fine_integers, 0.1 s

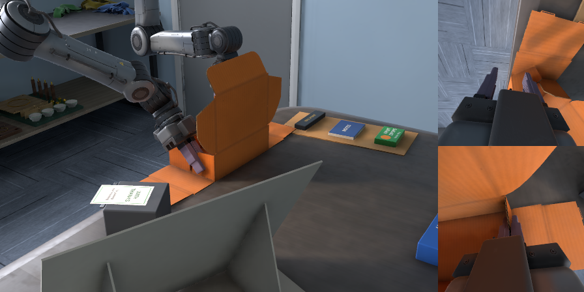R 525 -111 31, 68 -1 -73, -2 -100 0, 7. L 414 153 57, 9 -9 -99, 100 -2 9, 56. Base. Camera 1284 -1003 631, -56 71 -42, 79 61 -3
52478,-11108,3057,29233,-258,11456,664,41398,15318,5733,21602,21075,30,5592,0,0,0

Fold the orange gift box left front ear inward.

52392,-11060,2054,29215,-32,11513,5,42993,14498,5835,21894,21419,-590,5629,15,13,-2
